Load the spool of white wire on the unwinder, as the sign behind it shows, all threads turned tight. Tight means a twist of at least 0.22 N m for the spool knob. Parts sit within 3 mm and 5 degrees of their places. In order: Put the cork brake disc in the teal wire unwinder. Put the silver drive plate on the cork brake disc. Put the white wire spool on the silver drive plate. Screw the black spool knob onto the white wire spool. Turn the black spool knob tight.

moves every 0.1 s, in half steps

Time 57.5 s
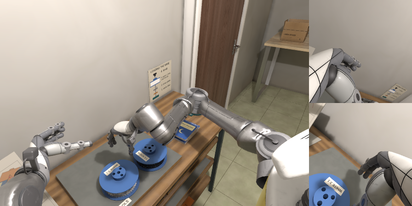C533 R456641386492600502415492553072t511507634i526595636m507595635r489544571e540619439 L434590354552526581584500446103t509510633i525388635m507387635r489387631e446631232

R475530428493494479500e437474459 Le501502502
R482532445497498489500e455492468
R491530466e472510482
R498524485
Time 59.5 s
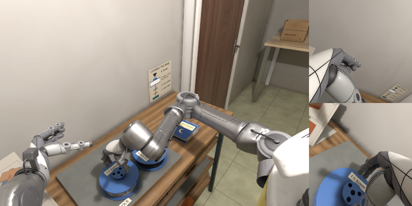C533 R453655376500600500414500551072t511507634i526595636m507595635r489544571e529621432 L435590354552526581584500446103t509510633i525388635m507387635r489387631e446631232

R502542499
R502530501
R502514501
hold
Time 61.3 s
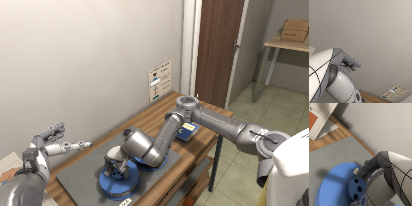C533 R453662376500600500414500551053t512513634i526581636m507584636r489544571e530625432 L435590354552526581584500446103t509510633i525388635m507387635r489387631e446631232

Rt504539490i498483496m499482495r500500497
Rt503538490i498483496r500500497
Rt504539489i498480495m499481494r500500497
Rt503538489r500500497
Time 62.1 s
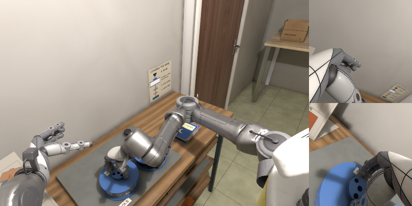C533 R453662376500600500414500551048t513516634i526580635m506582635r489544563e530625432 L434590354552526581584500446103t509510633i525388635m507387635r489387631e446631232

R502464499t503538489
R504448499t503538489r500501498
R506432508t503538489
R509420519t503538489r500502499e510450509
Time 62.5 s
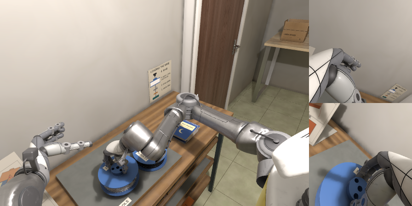C533 R453652376500600500414500551048t513516634i526580635m506582635r489546560e530620432 L434590354552526581584500446103t509510633i525388635m507387635r489387631e446631232

R515426542t503538489e529454523
R527444572500504500500t503538489e554470538
R535462595500506500500t503538489e572480546
R539470603500508500500t503538489
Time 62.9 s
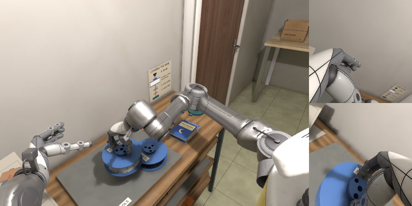C533 R458640390500600500415500553048t513516634i526580635m506582635r489547560e540612439 L434590353552526581584500446103t509510633i525388635m507387635r489387631e446631232

R542474599500510500500t503538489
R543474598500510500500t502538489
R545478596500510500500t502538489m501481494
R547478597500512500500t502538489
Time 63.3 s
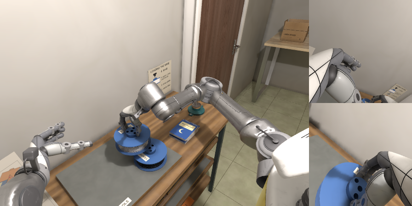C533 R467636412500600499419500559049t513516634i526580635m506582635r489547560e558609447 L435590354552526581584500446103t509510633i525388635m507387635r489387631e446631232

R552480596500512500500t502538489
R552480594502510501500t502538489e584482518
R555482593502510501500t502538489e580476510
R557482591502512499500t502538489
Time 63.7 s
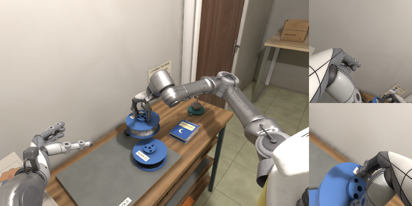C533 R478632433499600500424500565049t513516634i527580635m508582635r489547560e578605451 L435590354552526581584500446103t509510633i525388635m507387635r489387631e446631232

R560482590501512498500t502538489
R561482586500510500500t502538489
R563484585502510501500t502538489
R568484584502510501500t503538490
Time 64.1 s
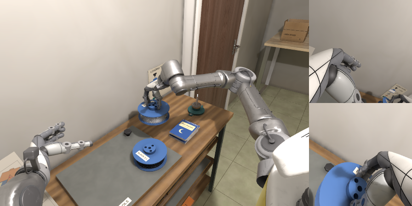C533 R491630452500600500430500571049t513516634i527580635m508582635r489547560e595601451 L435590354552526581584500446103t509510633i525388635m507387635r489387631e446631232

R568484582500510500500t503538490
R571486581500512500500t503538489
R573486579502512501500t503538489
R576486576502510501500t503538489
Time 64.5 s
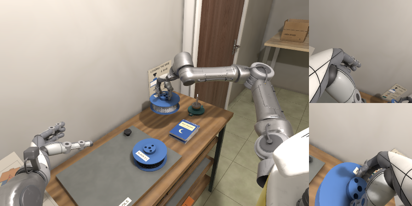C533 R506628470500600500436500577049t513516634i527580635m508582635r489547560e611595447 L435590354552526581584500446103t509510633i525388635m507387635r489387631e446631232

R579486574500510500500t503538489
R579488573501512498500t503538490
R582490569502512499500t503538490
R585492568502510501500t503538490
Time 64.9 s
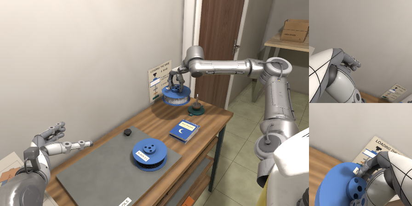C533 R523626487500600500442500581049t513516634i527580635m508582635r489547560e624587441 L435590354552526581584500446103t509510633i525388635m507387635r489387631e446631232

R587492567500510500500t503538489
R588492563500510500500t503538489
R587496558502510501500t503538490
R588500556502508499500t503538490
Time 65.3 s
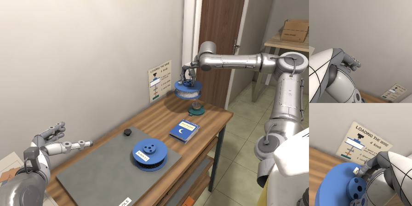C533 R541626501499600499448500585049t513516634i527580635m508582635r489547560e632580433 L435590354552526581584500446103t509510633i525388635m507387635r489387631e446631232

R582506548502506499500t503538490e521490483
R568512538t503538490
R545518523t503538490
R523522509t503538490
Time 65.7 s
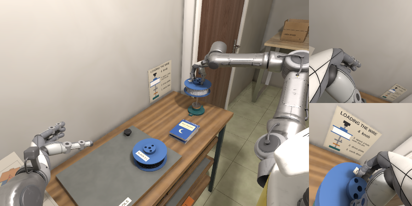C533 R556629510499600500450500587049t513516634i527580635m508582635r489547560e637577429 L435590354552526581584500446103t509510633i525388635m507387635r489387631e446631232

R504516499t503538490
Rt503538490
R501496496500500500500t503538490
Rt503538490
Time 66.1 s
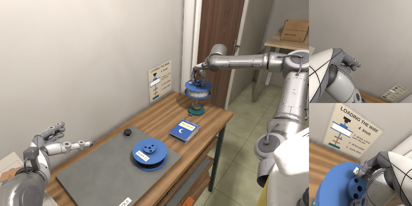C533 R556632511500600500450500587049t513516634i527580635m508582635r489547560e637577429 L435590354552526581584500446103t509510633i525388635m507387635r489387631e446631232

R501494496t503538490
Rt503538490
Rt503538490
R498494493t503538490
Rt503538490
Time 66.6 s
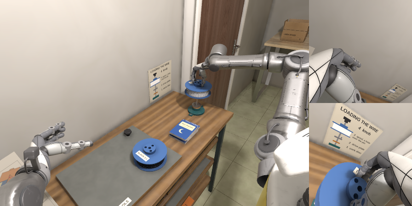C533 R556632511500600500450500587049t513516634i527580635m508582635r489547560e637577429 L435590354552526581584500446103t509510633i525388635m507387635r489387631e446631232

Rt504538490
R501494496t504538490
Rt504538490
Rt504538490
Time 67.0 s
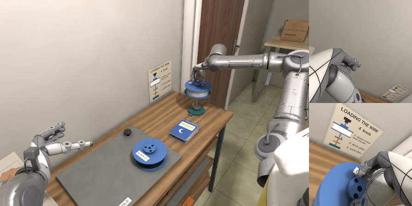C533 R556632510500600500450500587049t513516634i527580635m508582635r489547560e637577429 L435590354552526581584500446103t509510633i525388635m507387635r489387631e446631232

R501496496t504538490
R503500497501502498500t504538490
R503504497t504538490
R501506496501502498500t504538490
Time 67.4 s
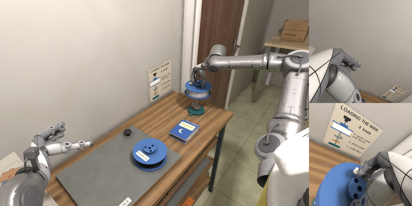C533 R556633510501600500451500587049t513516634i527580635m508582635r489547560e637577429 L435590354552526581584500446103t509510633i525388635m507387635r489387631e446631232

R501506496501502498500t504538490
R501504496t504538490
R501504496t504538490
R501506496t504538490
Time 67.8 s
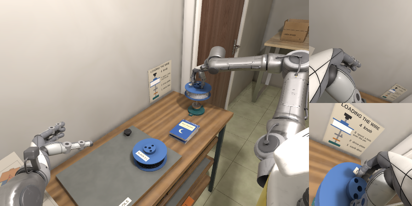C533 R556635510501600500452500588049t513516634i527580635m508582635r489547560e636577430 L435590354552526581584500446103t509510633i525388635m507387635r489387631e446631232

R503506497t504538490
R501506496t504538490
R501504496t504538490
R501504498t504538490
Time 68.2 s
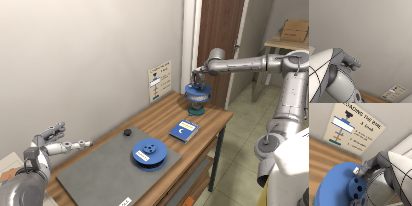C533 R556638510501600500452501588049t513516634i527580635m508582635r489547560e636577430 L435590354552526581584500446103t509510633i525388635m507387635r489387631e446631232

R502506499t504538490
R501506496t504538490
R501506496t504538490
R501506496t504538490
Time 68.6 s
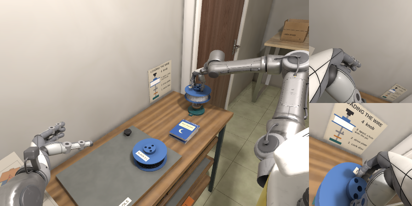C533 R556640510501600500452501588049t513516634i527580635m508582635r489547560e636578430 L435590354552526581584500446103t509510633i525388635m507387635r489387631e446631232

R501506496t504538490
R501504496t504538490
R501504496t504538490
R501506496t504539490
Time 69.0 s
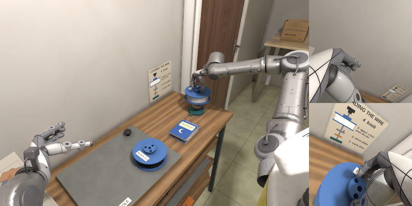C533 R556642510502600500452501588049t513516634i527580635m508582635r489547560e636578430 L435590354552526581584500446103t509510633i525388635m507387635r489387631e446631232

R501506496t504539490
R501506496t504539490
R501506496t505539490
R503506497t505539490
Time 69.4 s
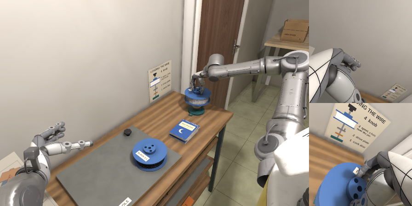C533 R556645510501600500452501588049t513516634i527580635m508582635r489547560e635578431 L435590354552526581584500446103t509510633i525388635m507387635r489387631e446631232

R501504496t505539489
R501504496t505539489
R501506496t505539489
R501506496t505539489
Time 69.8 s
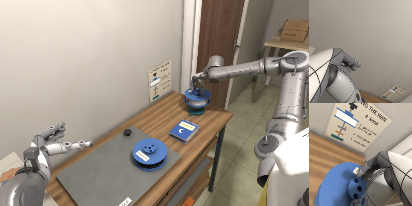C533 R556647510501600500452500588049t513516634i527580635m508582635r489547560e635578431 L435590354552526581584500446103t509510633i525388635m507387635r489387631e446631232

R501506496t505539489
R501506496t505539489
R501506496t505539489
R501506496t505539489
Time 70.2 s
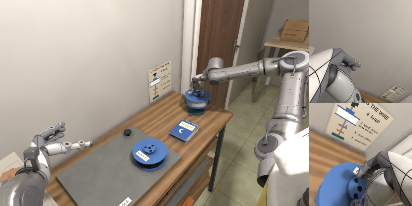C533 R556650510502600500452501588049t513516634i527580635m508582635r489547560e635579431 L435590354552526581584500446103t509510633i525388635m507387635r489387631e446631232

R501506496t505539489
R501506496t505539489
R501506496t505539489
R501506496t505539489
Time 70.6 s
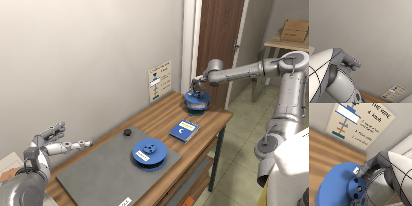C533 R556652510501600500452500588049t513516634i527580635m508582635r489547560e635579432 L435590354552526581584500446103t509510633i525388635m507387635r489387631e446631232

R501506496t505539489
R501506496t505539489
R501506496t505539489
R501508496t505539489
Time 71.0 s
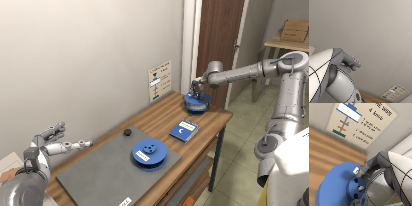C533 R556654510501600500452500588049t513516634i527580635m508582635r489547560e634579432 L435590354552526581584500446103t509510633i525388635m507387635r489387631e446631232

R501504496t505539489
R501494496t505539490i497479495m499481495
Rt505538490
Rt505538489
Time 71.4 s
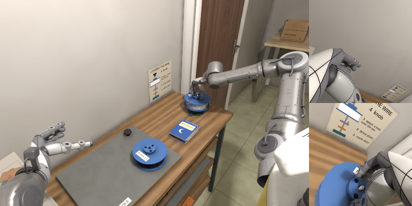C533 R556655510501600500452500588049t513516634i527580635m507582635r489547560e634579432 L435590354552526581584500446103t509510633i525388635m507387635r489387631e446631232

R501496496t505539489
Rt505539489
Rt505539489m499481494
R501498498t504533492i497482495m499483495
Rt502514498i499492498m500493498
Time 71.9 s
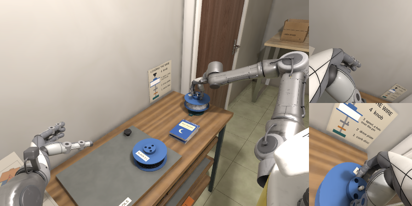C533 R556655510501600500452500588049t513516634i526580635m507582635r489547560e634579432 L435590354552526581584500446103t509510633i525388635m507387635r489387631e446631232

Rt500499500i501500500m501500500
R501498496i500501500m501501500
Ri500501500m500501500
Rt500501500i499501500m500501500
Rt500499500i500502500m500502500
Rt499496500i500506500m500506500r500499502
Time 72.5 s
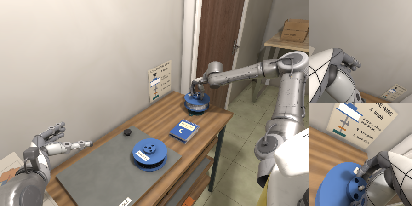C533 R556655510501600500452500588054t512514634i527582635m507585636r489547560e634579432 L435590354552526581584500446103t509510633i525388635m507387635r489387631e446631232

Rt499494500i499511500m500510500r500497506
Ri499511500m499512500r500497507
Rt500498500i499506500m499510499r500498507
Ri500501500r500499505
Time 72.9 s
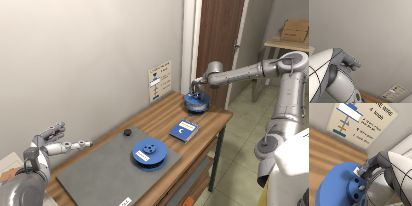C533 R556655510501600500452500588072t512508634i526594636m506598635r489544568e634579432 L435590354552526581584500446103t509510633i525388635m507387635r489387631e446631232

R501496498t500501500i500499500m500501500
R501486498m500495501r500500502
R499472496i500499500m500494501
R487460488506498502500
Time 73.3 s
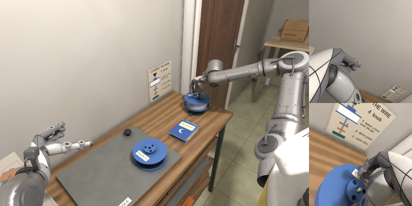C533 R556651510501600501452500587069t512509634i526593636m506594636r489543571e634579432 L435590354552526581584500446103t509510633i525388635m507387635r489387631e446631232

R471454477512496503500m500499500
R454460466519492506500t500501500m500499500
R442472456525488507500t500506500i500497500m500497499r500500499
R435482452529484508500t500501500i500499500m500499500r500500501
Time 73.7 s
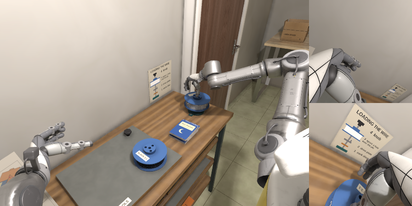C533 R545644504497599516446484583064t512512634i526591636m506591635r489543571e636577430 L435590354552526581584500446103t509510633i525388635m507387635r489387631e446631232

R433490452530482511500t500504500i500497500m500497500r500500499
R433496452530480513500t500498500i500501500m501500500r500500501
R433496450528480512500t500499500i500500499
R426498447524478511500i500501500
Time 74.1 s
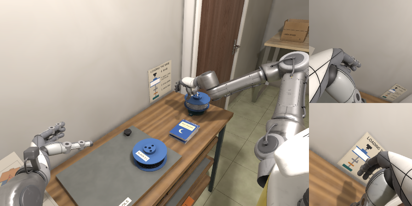C533 R530642494486592536437463569064t512511634i526591635m507591635r489543571e635579432 L435590354552526581584500446103t509510633i525388635m507387635r489387631e446631232

R418500445519476507500i500499500m500499500
R412500444510474503500
R412500444504474501500
R412502444502474501500t500503500i500498500m500499500r500500499
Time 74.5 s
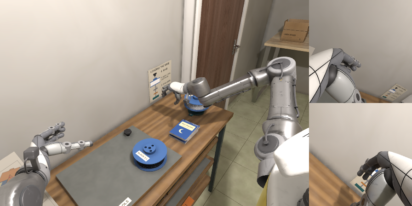C533 R512643484478589539428458555063t512511634i526590635m507590635r489543572e628587439 L435590354552526581584500446103t509510633i525388635m507387635r489387631e446631232

R412504446500474500500t500500499i500499500r500500499
R412506446500474500500t500502500i500499500m500499500
R410506445502476501500t500499500r500500501
R412508446497476495500r500500501e429544532
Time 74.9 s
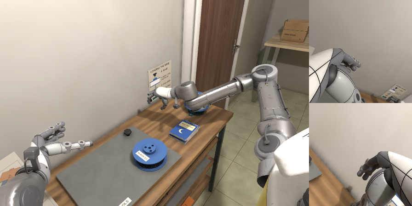C533 R490645472471589534417459539061t512512634i526589635m507589635r489543571e616597446 L435590354552526581584500446103t509510633i525388635m507387635r489387631e446631232

R415510449491476489500e418534526
R420508454485478485500e413526521
R427510458483480480500e408516515
R430510461482480476500
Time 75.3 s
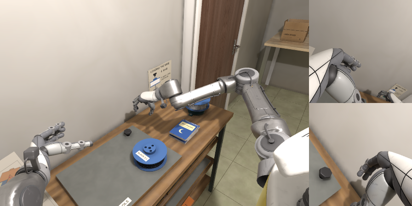C533 R473648462479596519408474528061t512512634i526589635m507589635r489543572e599603451 L435590354552526581584500446103t509510633i525388635m507387635r489387631e446631232

R432510462480482476500
R432516460480484476500
R432518462482486476500
R438524463485488481500
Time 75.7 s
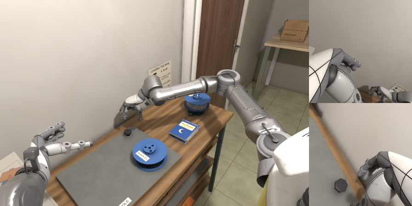C533 R460652455494600505402493520061t512512634i526589635m507589635r489543572e577604451 L435590354552526581584500446103t509510633i525388635m507387635r489387631e446631232

R449528467491494489500
R467528478497498495500
R485524487
R495514495500500500500
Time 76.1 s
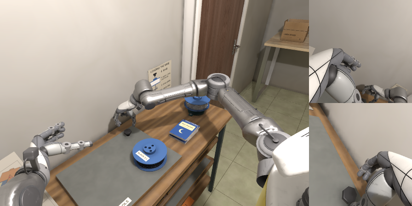C533 R452658450500600500401500517061t512512634i526589635m507589635r489543572e567607450 L435590354552526581584500446103t509510633i525388635m507387635r489387631e446631232

R501504498
hold
hold
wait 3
R504498501
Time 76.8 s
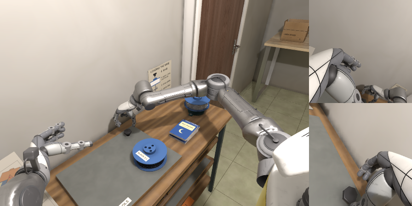C533 R452659450500600500401500517061t512512634i526589635m507589635r489543572e566608449 L435590354552526581584500446103t509510633i525388635m507387635r489387631e446631232

hold
hold
hold
R501512498
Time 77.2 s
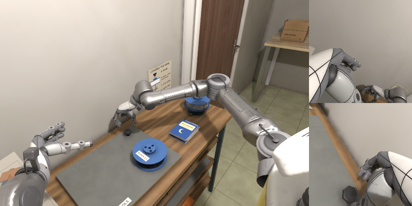C533 R452659450500600500401500517061t512512634i526589635m507589635r489543572e567608450 L435590354552526581584500446103t509510633i525388635m507387635r489387631e446631232

R501528496e496508499
R501542496
R501546498
R502540499
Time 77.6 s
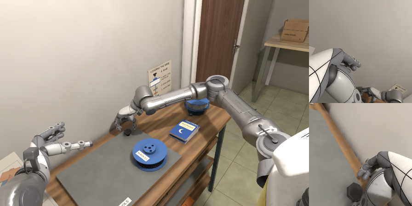C533 R452668450500600500401500517061t512512634i526589635m507589635r489543572e566610450 L435590354552526581584500446103t509510633i525388635m507387635r489387631e446631232

R502528499
R503514497499500502500
hold
hold
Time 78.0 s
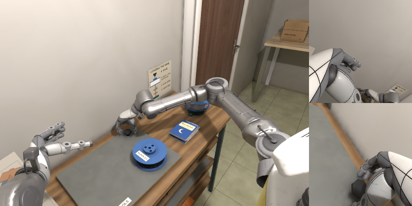C533 R452672450500600500401500517061t512512634i526589635m507589635r489543572e567613450 L435590354552526581584500446103t509510633i525388635m507387635r489387631e446631232

Rt500502500i500498500m500498500
Rt501505500i500495500m500495500
Ri500495500m500495500
Rt501505500i500495500m500495500
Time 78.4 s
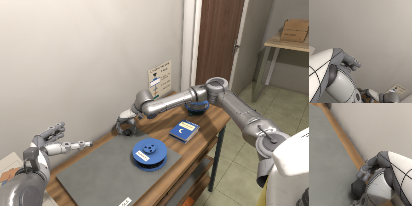C533 R452672450500600500401500517052t513516634i526584635m507584635r489543572e567613450 L435590354552526581584500446103t509510633i525388635m507387635r489387631e446631232

Rt501504500i500495500m500495500
Rt501504500i500495500m500495500
Rt501504500i500495500m500495500
Rt501504500i500495500m500495500
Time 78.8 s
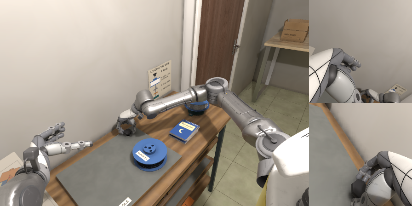C533 R452672450500600500401500517043t514521634i526579635m507579635r489543572e567613450 L435590354552526581584500446103t509510633i525388635m507387635r489387631e446631232

Rt501504500i500495500m500495500
Rt500499500i500495500m499500500
Ri500495500m500501500
Rt501510498i499497499m500495498r500500499
